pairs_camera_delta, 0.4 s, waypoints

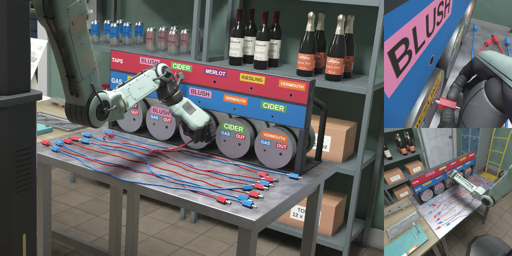R 22 40 1858, 7 76 64, 82 32 -48, 5, tips 21 38 128, 24 71 130, 8 55 76, -14 52 67. Base. Camera 558, 7 -96 -25

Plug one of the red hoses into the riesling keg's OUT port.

position x=-14 y=+2 z=-14 rotation rx=+1.0 ry=+0.5 rz=-0.7 grip=+4 thumb thumb_x=+0 thumb_y=-2 thumb_z=-1 index index_x=+0 index_y=+3 index_z=+0 middle middle_x=+0 middle_y=+0 middle_z=+0 ring ring_x=+0 ring_y=+0 ring_z=+0 | base forward=+0 left=+0 turn_left=+0.0
